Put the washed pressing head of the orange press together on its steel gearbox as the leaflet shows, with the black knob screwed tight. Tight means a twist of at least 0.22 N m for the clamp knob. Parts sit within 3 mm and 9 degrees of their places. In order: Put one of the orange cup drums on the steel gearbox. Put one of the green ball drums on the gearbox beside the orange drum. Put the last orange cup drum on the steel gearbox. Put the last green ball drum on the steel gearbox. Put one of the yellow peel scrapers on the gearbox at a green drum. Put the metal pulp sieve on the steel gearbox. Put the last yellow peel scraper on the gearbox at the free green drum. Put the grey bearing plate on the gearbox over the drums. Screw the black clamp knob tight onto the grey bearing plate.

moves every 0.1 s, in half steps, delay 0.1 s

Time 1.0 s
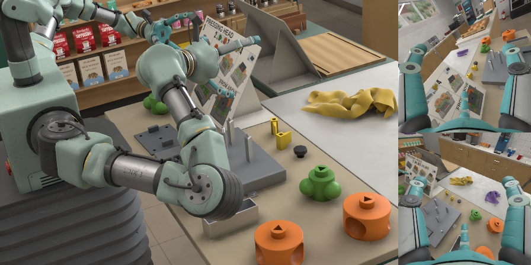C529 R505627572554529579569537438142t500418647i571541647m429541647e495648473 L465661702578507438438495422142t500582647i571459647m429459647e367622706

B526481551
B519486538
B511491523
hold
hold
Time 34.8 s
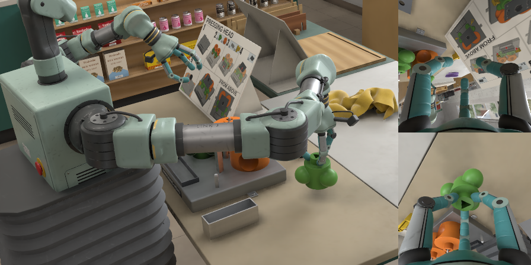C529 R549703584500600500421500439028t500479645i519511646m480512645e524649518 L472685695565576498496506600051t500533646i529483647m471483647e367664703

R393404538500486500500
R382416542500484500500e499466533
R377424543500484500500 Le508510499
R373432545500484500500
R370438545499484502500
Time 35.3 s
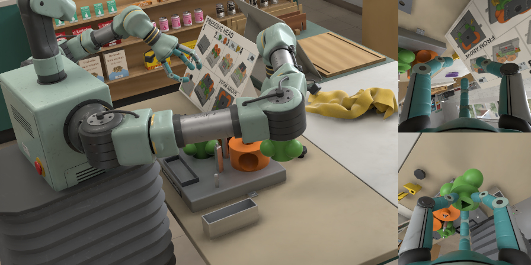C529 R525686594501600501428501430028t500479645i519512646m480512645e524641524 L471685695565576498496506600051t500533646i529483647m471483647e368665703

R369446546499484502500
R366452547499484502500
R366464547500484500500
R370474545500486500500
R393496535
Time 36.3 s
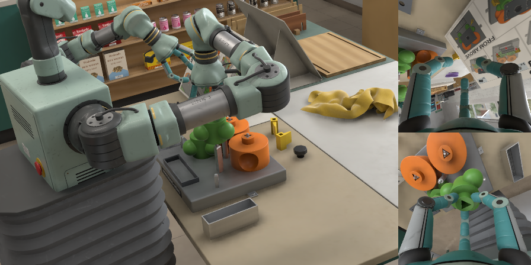C529 R487681608500600500439500421028t500479645i518512646m480512645e520639548 L472685696565576498496506600051t500533646i529483647m471483647e368665703

hold
R500496497
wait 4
R499496494
hold
hold
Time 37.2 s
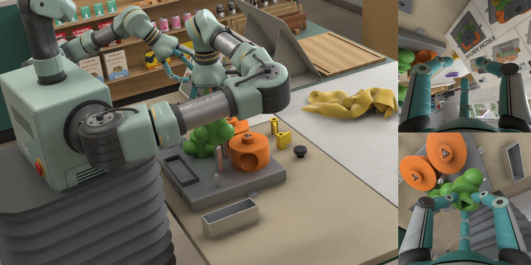C529 R487681608500600500439500421028t500479645i519511645m480512645e520639548 L471685696565576498496506600051t500533646i529483647m471483647e368665703

hold
R501504498500498500500
R502512501497498500500
R502524501
R498530499
R498534496
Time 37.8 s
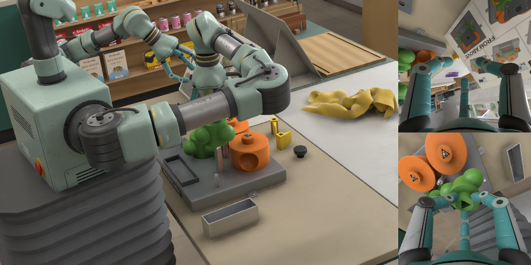C529 R488684608499600499439499420028t500479645i519511645m480512645e520641548 L471685696565576498496506600051t500533646i529483647m471483647e368665703

R498532496
R500520497
R500510497
hold
hold
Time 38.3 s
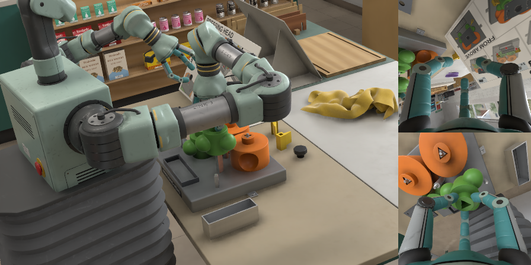C529 R488689608499600499439498420028t500479645i519511645m480512645e520644548 L471685696565576498496506600051t500533646i529483647m471483647e368665703

hold
R498514496
R498532496
R498554496
R500564497e501554496
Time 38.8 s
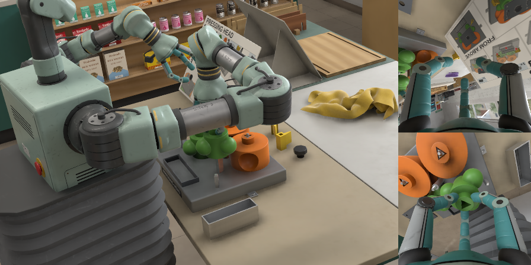C529 R488694608499600499439498420028t500479645i519511645m480512645e520648548 L471685696565576498496506600051t500533646i529483647m471483647e368665703

R500564497e498556499
R498558496
R498544496
R498532496
hold
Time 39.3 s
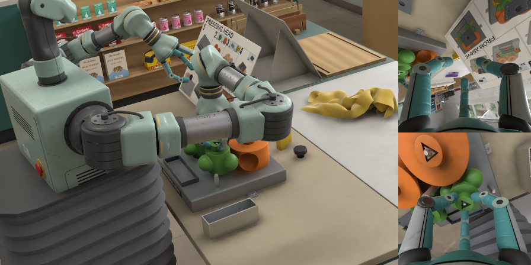C529 R488706608499600499439499420028t500479645i519511645m480512645e520657547 L471685696565576498496506600051t500533646i529483647m471483647e368666703

R500506497
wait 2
Rt500515493i479487488m521487488
Rt500499500i499500500m501500500
R500498497t500499500i501501500m499501500
R498494499t500498500i502501500m498501500
R500476497t500497500i502501500m498501500
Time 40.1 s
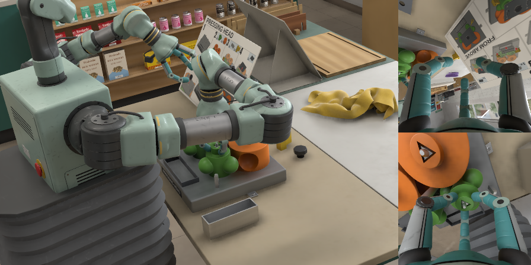C529 R488707608499600499439499421033t500476645i521513646m478513646e520658547 L471685696565576498496506600051t500533646i529483647m471483647e368666703

R501454493t500493500i507504500m494503500
R512436472t500493501i507504500
R526432444t500495501
R541436413t500497501m498501501
R553444391503500500500
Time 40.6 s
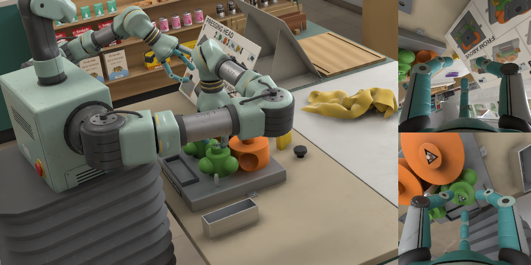C529 R490697603500600499439499420048t500468646i528517646m472516646e522650540 L471685696565576498496506600051t500533646i529483647m471483647e368666703

R560452379
R562458373t500499500
R562462373
R562466373
R561472378
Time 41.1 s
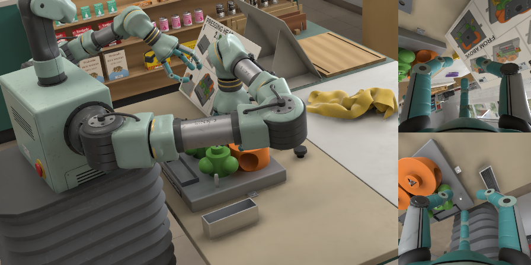C529 R503688578500600500439500420051t500467646i528517646m471517647e523643509 L471685695565576498496506600051t500533646i529483647m471483647e368666703

R556478384
R547486405
R534494428
R519498457
R508498481
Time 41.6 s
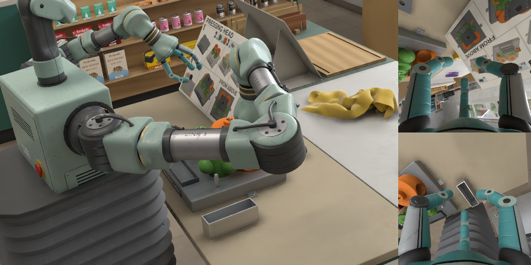C529 R513685557499600500439500420051t500467646i528517646m471517647e517641488 L471685695565576498496505600051t500533646i529483647m471483647e368666703

hold
hold
hold
hold
hold
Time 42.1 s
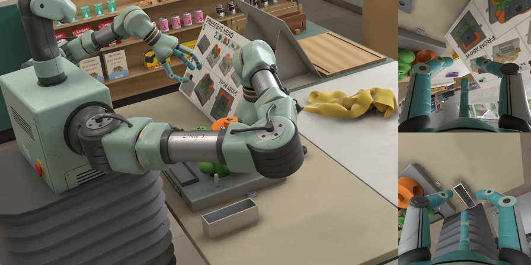C529 R514685556500600500439500420051t500467646i528517646m471517647e516641487 L471685695565576498496505600051t500533646i529483647m471483647e368666703

hold
R497498500
hold
R497498500
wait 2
B500500496
B500499485
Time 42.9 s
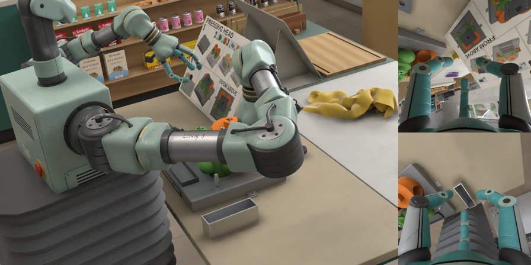C529 R514685556500600500439500421051t500467646i528517646m471517647e516641487 L472685695565576498497506600051t500533646i529483647m471483647e369666703

B499498469
B498497454
B498496442
B498495434
B498495430
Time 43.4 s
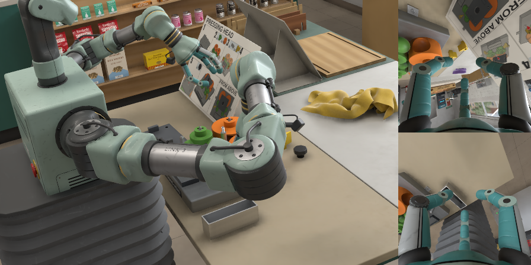C529 R511685533500600500426500432051t500467646i528517646m471517647e501641465 L494685678563576487514506599051t500533646i529483647m471483647e394666704

B498495430
B498495434
B498496443
B498497455
B499498470
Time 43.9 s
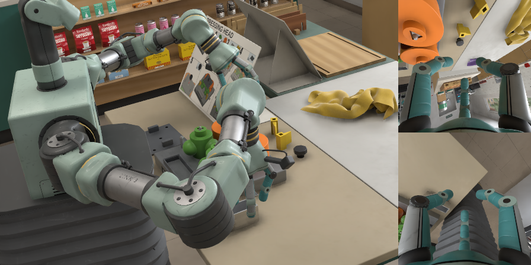C529 R502685505500600500413500450051t500467646i528517646m471517647e477641441 L517685650559576473536505593051t500533646i529483647m471483647e425666698

B500499486
hold
hold
hold
hold
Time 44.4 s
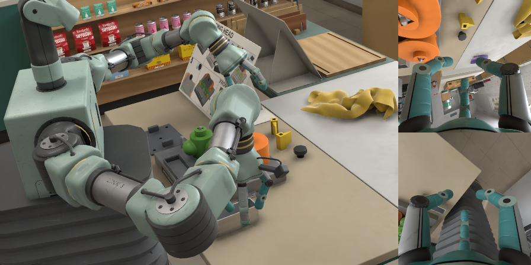C529 R501685503500600500412500453051t500467646i528517646m471517647e475641439 L520685647558576472538506592051t500533646i529483647m471483647e429666697

hold
hold
hold
L499470502509510502500
L504442508519520502500
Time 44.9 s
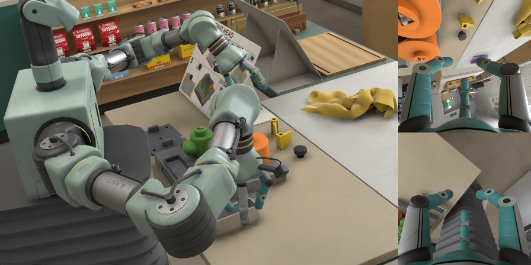C529 R501685503500600500412500453051t500467646i528517646m471517647e475641439 L519684647558577472539505592051t500533646i529483647m471483647e429665697

L516412525536540503500
L528408545548556507500
L539440564555570511500
L543488575557578512500
L540538572556584514500
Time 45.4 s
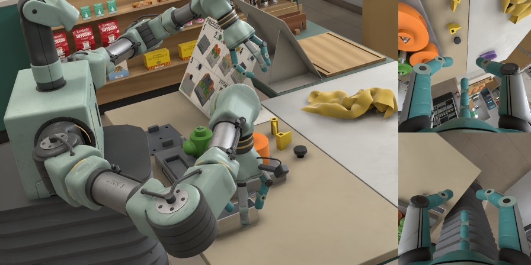C529 R501685503500600500412500453051t500467646i528517646m471517647e475641439 L525672657543588478572482567051t500533646i529483647m471483647e440650693

L533568562552586515500
L527586547548588517500
L521596537543590519500
L517604526539592521500
L514612521535592523500
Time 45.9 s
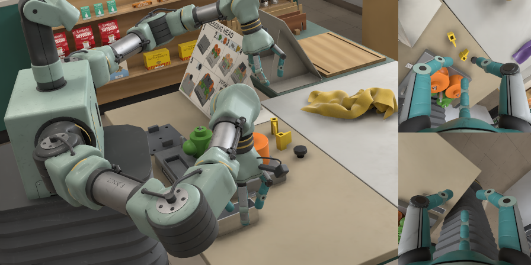C529 R501685503500600500412500453051t500467646i528517646m471517647e475641439 L531690668520597489598480503051t500533646i529483647m471483647e451646687

L509620515530590524500
L507624511523584523500
L502612507515564520500
L500588503510542513500
L497552500505522507500
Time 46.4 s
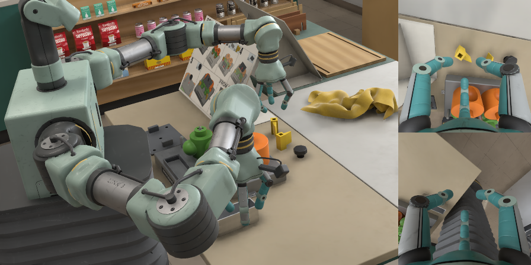C529 R501685503500600500412500453051t500467646i528517646m471517647e475641439 L533714670501600499586499450051t500533646i529483647m471483647e461652678

hold
hold
hold
hold
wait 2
L497498500
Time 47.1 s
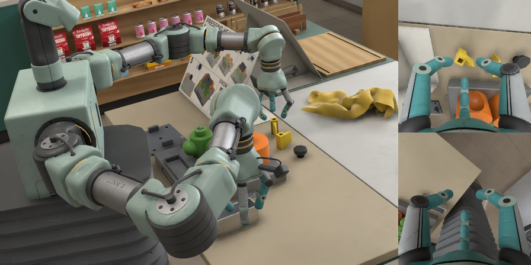C529 R501685503500600500412500453051t500467646i528517646m471517647e475641439 L533718670500600500584500446051t500533646i529483647m471483647e462653677

L498498503
hold
hold
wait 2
L496514499
L496532499
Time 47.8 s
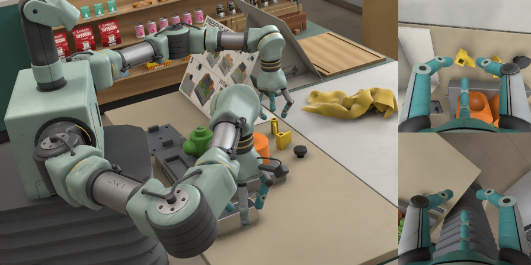C529 R501685503500600500412500453051t500467646i528517646m471517647e475641439 L533718671500600500584500446051t500533646i529483647m471483647e462653677

L497544498
L498540499
L497526498
hold
L497502498
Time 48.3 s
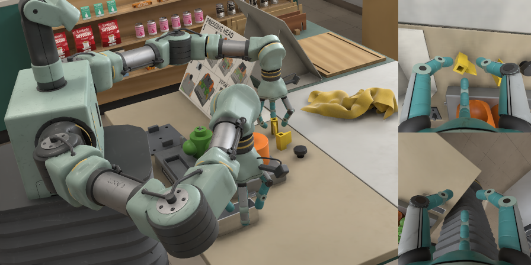C529 R501685503500600500412500453051t500467646i528517646m471517647e475641439 L532726671500600500584500446051t500533646i529483647m471483647e462658676

hold
hold
Lt500491500i494504500m509505500
Lt500485502m512507500
Lt500485501i495503500m513508499
Lt500487500m514508497
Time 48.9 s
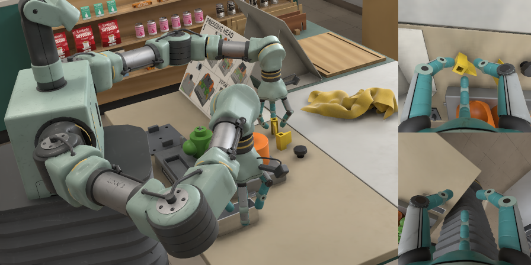C529 R501685503500600500412500453051t500467646i528517646m471517647e475641439 L533726670500600500584500446033t500522648i524486647m479488647e462658676

Lt500492499m515508496
Lt500493499m514508495
Lt500492497i497501499m515508493
Lt500491496i494502498m516509490
Lt500490495i491502497
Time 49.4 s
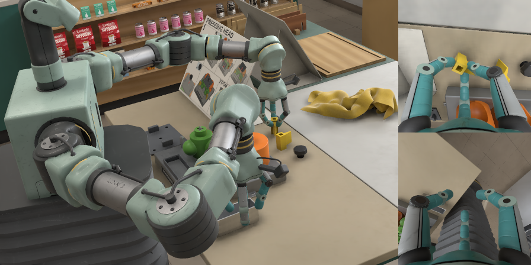C529 R501685503500600500412500453051t500467646i528517646m471517647e475641439 L533726670500600500584500446020t500513648i526486647m491494645e462658676

Lt500489494i488502496
Lt500489493i486503495
hold
hold
hold
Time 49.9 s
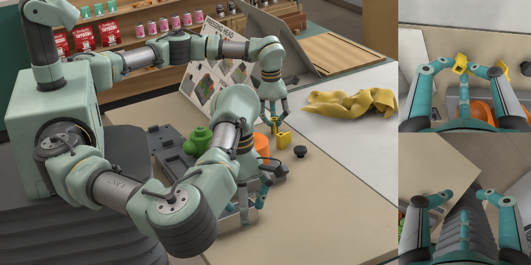C529 R501685503500600500412500453051t500467646i528517646m471517647e475641439 L533726670500600500584500446019t500512646i525486647m491494645e462658676

Rt500492500i508504500m492504499
Rt500487500i512506500m488506499 L497494500
Rm490506500 L497484500
L496470499500498500500
L490448497500494500500
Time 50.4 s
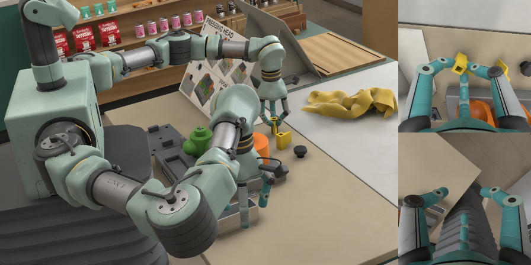C529 R501685503500600500412500453074t500455646i539522646m461522646e475641439 L533725671500600500584500446019t500512646i525486647m491494645e462657676

L481430492500488500500
L457408484501478498500
R496498505 L430396475500468500500
R493500522500498500500 L402396466500458500500
R488506547500494500500 L384406459499452502500
